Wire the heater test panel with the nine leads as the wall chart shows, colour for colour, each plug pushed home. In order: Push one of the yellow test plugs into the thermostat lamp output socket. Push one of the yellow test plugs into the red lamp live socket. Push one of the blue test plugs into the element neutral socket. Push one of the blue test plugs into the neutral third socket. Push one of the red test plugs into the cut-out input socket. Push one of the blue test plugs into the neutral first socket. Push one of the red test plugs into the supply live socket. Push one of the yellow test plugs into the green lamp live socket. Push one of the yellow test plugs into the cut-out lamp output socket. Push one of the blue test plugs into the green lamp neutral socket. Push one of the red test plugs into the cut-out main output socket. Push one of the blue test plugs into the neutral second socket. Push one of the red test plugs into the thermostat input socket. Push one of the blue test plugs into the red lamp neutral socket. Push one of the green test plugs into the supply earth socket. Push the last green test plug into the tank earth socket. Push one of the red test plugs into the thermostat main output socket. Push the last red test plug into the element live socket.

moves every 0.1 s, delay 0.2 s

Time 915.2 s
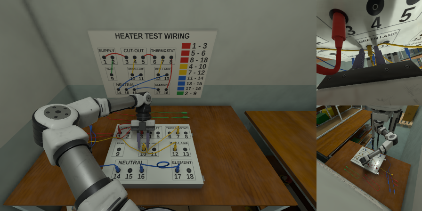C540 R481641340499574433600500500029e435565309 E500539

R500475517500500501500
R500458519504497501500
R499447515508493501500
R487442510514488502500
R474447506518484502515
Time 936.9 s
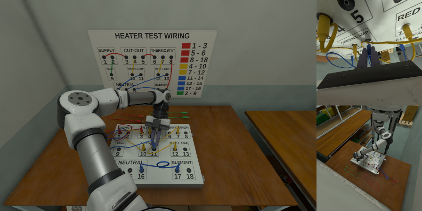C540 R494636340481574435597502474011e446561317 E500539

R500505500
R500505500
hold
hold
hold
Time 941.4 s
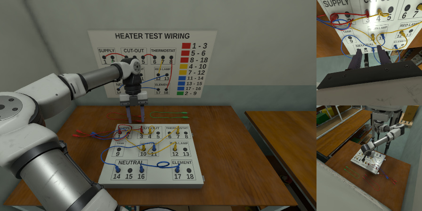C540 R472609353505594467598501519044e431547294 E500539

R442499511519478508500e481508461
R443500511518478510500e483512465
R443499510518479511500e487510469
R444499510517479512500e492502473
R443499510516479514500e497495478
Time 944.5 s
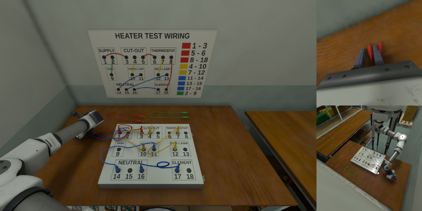C540 R382654369427567513517500599023e415579278 E500539

hold
R500500500500500500477
hold
hold
hold
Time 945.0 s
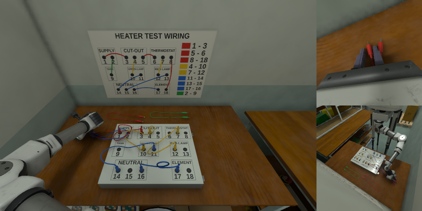C540 R381655369427567513518500598023e415580278 E500539

hold
hold
hold
hold
R500484500
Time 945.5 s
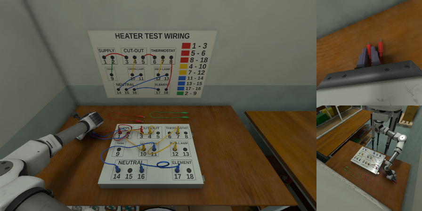C540 R381655369427567513518500598012e415580278 E500539

R500467500500502499500
R500450501499507494500
R501442501497512490500
R503436500496515487500
R507436501495517485500
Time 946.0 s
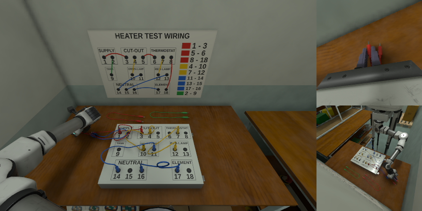C540 R381644369429569516522500598012e414573275 E500539

R518439501493518484500
R531445501492519484500
R546455500491519485500
R555466499490520485500
R563480499488520485500
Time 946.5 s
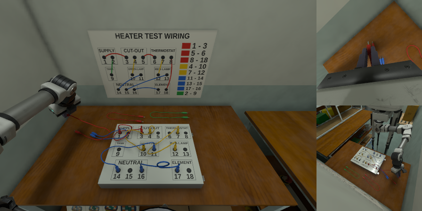C540 R388612370456586524549501587012e415557265 E500539

R566491498486521485500
R568498498484521486500
R569501498484521487500
R570502498483521488500
R569502498482521489500
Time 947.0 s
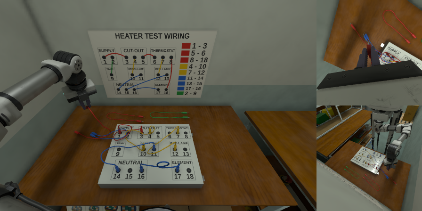C540 R419602369487598514577501564012e418553271 E500539

R569502498481521491500
R568503497481521493500
R568502497481520494500
R568501497481520495500
R568501497481520497500e540497547
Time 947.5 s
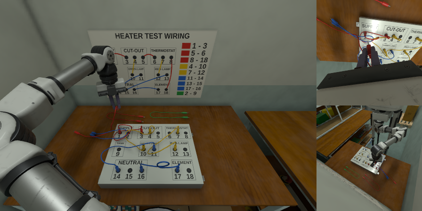C540 R455603368505599484595500530012e426554291 E500539

R567505497482519499500e545496545
R563514497483518500500e547502543
R555528497484517500500e547507539
R537541498486515501500e542508532
R520549499488513502500e535512525
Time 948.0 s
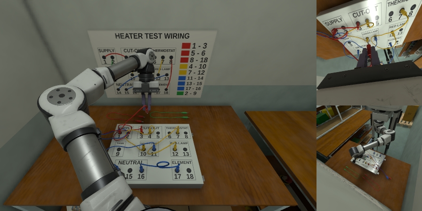C540 R489605366498588452600500496012e446555315 E500539

R508549500491510501500e525516519
R502545500494507501500e516518513
R500533501e510509507
R500521500e507500503
R500509500
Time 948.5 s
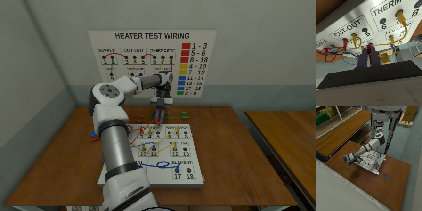C540 R500628365484576437597499475012e463562327 E500539

hold
hold
hold
hold
R498502500500500501500
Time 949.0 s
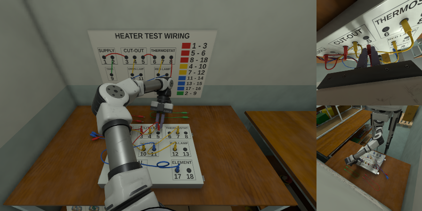C540 R500634365483576437597500474012e464562328 E500539

R497504499500500503500
R497505499
R498505499
R499505500
R500505500
R500505500
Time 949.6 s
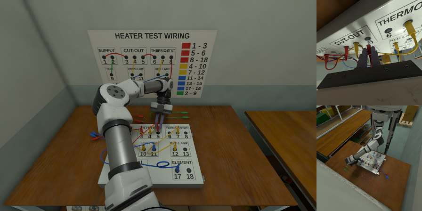C540 R499635365481575437597502474012e465562329 E500539

R500506500
R500506500
R500507500
R499507500
R499508500
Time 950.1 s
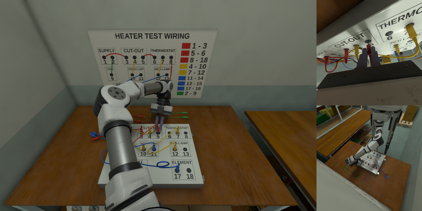C540 R499638365481575437597502474012e465564329 E500539

R499508499
R499509499500500501500
R499510499
R499512499
R499512499
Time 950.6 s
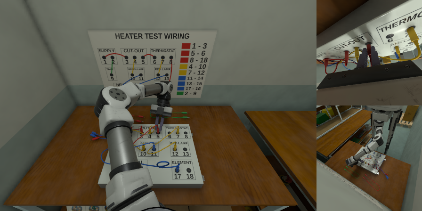C540 R499639366481575436597502474012e465565330 E500539

R499512499
R499513499
R500501501500500500500
R499501500
hold
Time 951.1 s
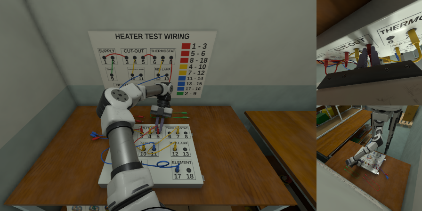C540 R499641366481574436597503474012e466567331 E500539

hold
R499501500501500500500
hold
R500500500500500500500
hold
hold
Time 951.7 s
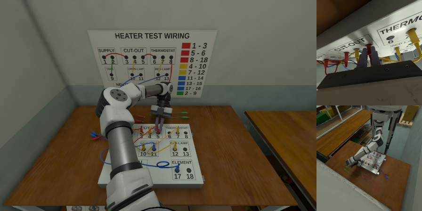C540 R499640365481574436597502474012e466566330 E500539

hold
R500500500500500500517
hold
hold
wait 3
R502490508501500500500
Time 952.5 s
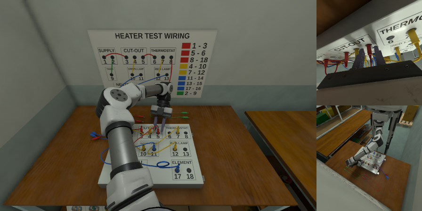C540 R499640365481574435597502474029e466566330 E500539

R503478515502500499500
R504461518504497498500
R501450514508493498500
R491443508514488497500
R476447502518485497515
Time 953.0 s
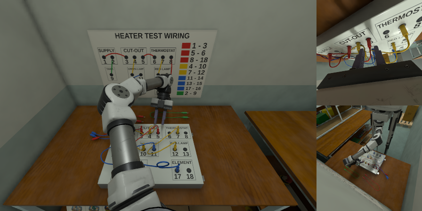C540 R500629371484577438597502477029e468563330 E500539

R458463499520483498500
R446481498521482500500e443483451
R441493498521481501500e438504450
R441498498521481502500e440517450
R442499498521482504500e450516450
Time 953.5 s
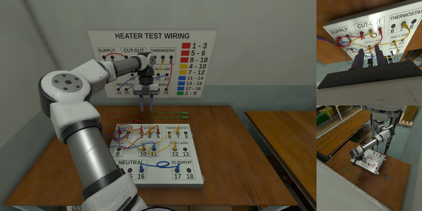C540 R482610372500594466600502506040e448545312 E500539

R443499498521482505500e458517451
R443499498521482507500e467510451
R443499498521481508500e475503452
R444499497520482509500e479507456
R444499497519482510500e482510459
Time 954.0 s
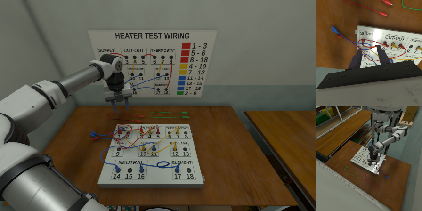C540 R452609371496600504592502539044e424552286 E500539

R443502497518482512500e487506463
R443505498517481514500
R447517497516481515500
R454531497515482515500
R469545498514483515500
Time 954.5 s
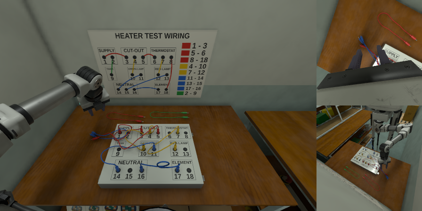C540 R423610370470590531574502567044e416555266 E500539

R484551499512485514500
R496548500509487513500
R500541499506490511500e500519522
R500531499504493508500e502513520
R500523499503495505500e501511513
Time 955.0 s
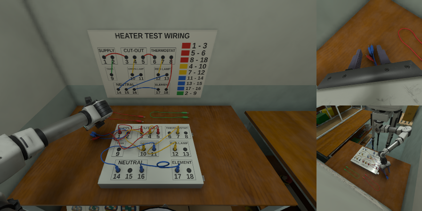C540 R412632369441572536553501585044e413563266 E500539

R500515500
R500509500
hold
hold
R500500500
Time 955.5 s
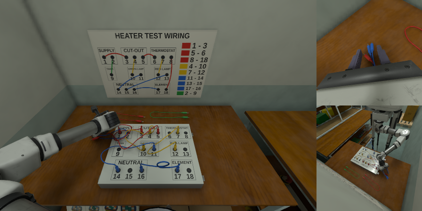C540 R412641368434567535548501588044e414568272 E500539

hold
R500502501499501499476
R498512504496503493500
R497522507493504487500
R498524507491505483500
R500519505491506484500
R501512502494505489500
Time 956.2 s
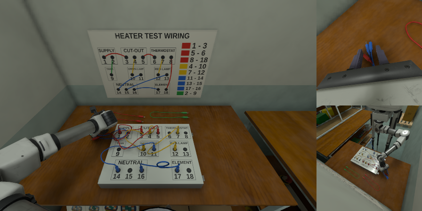C540 R411646370442574533551501586031e413570272 E500539

R500507501
hold
R500501501500499500500
R503500504500494500500
R505500507500488500500
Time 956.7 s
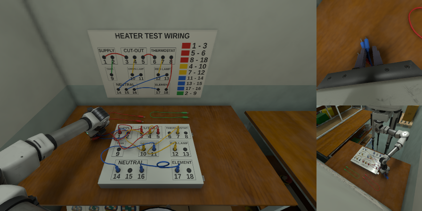C540 R411652371457585529556500583020e413573271 E500539

R506501510500485500500
R504502510500484500500
R498502507500485500500
R491503504500487500500
R487504503500492500500
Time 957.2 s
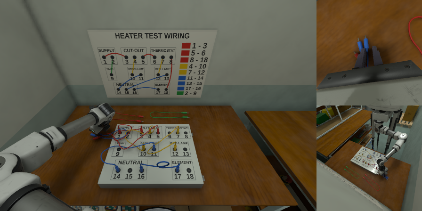C540 R413653375452585520539500592020e416575280 E500539

R487504502
R491502501
R496500500500500500480
R500500500
hold
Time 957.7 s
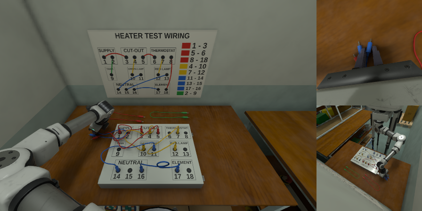C540 R408654376450585514527500596020e417577284 E500539

hold
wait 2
R500500500500500500510
R500500501500500500508
hold
hold
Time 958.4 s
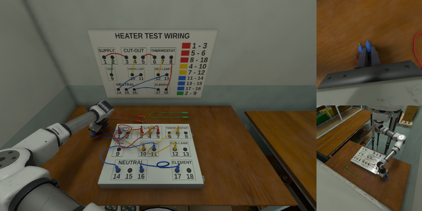C540 R408654376450585514527500596012e417577284 E500539

hold
hold
R499501500500500501500
R497501500500500502500
R496501501501500503500
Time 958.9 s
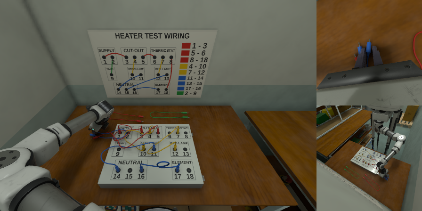C540 R408654377450585514527500596020e417577284 E500539

R496500501501500503500
R497500501
R498500501500500501500
hold
hold
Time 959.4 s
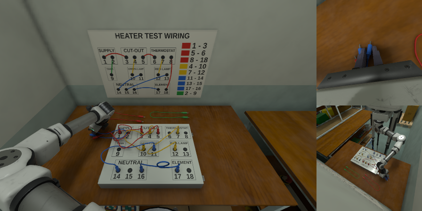C540 R406655377446583515527500596020e417577284 E500539

R501500500500500500480
hold
hold
hold
hold
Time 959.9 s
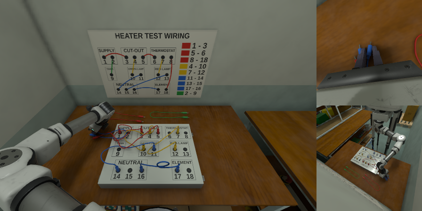C540 R406655377446583515527501596020e417577285 E500539

hold
hold
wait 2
R500484500
R500466499499500499500
R500449499498500494500
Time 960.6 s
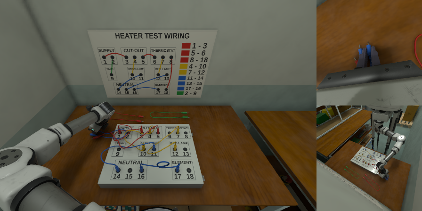C540 R406655377446583515527501596012e417577285 E500539

R500441500497500489500
R500435501496500486500
R502434499496500485500
R507435494495500483500
R513439487495500483500
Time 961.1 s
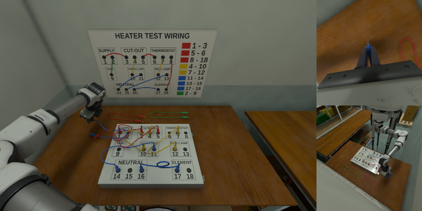C540 R406630377457590511527501596012e418566281 E500539

R526454475495500482500
R538472462495500481500
R546488455494500481500
R549497452494500481500
R550502452493500480500
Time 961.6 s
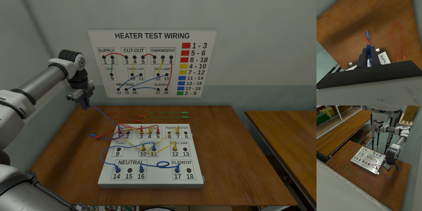C540 R416603367487599504527500596012e418556275 E500539

R550503451493499479500
R550503451493499480500
R550503451494500480500
R550503451494500481500
R549505452494500481500
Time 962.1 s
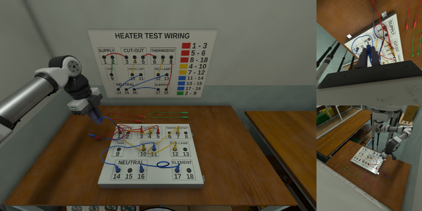C540 R441602343520598494527500596012e413561259 E500539

R547515454494499482500
R542527459495499482500
R530542471495500484500
R517551484496500486500
R508553494497500490500
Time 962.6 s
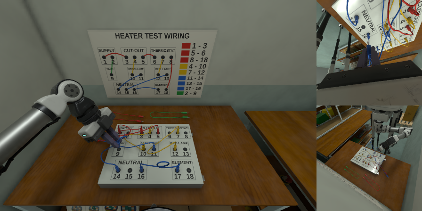C540 R465608320550586486527500596012e410575243 E500539

R502548498498499494500e503537495
R500535499499500497500e503526498
R500522500500500499500
R500511500
hold
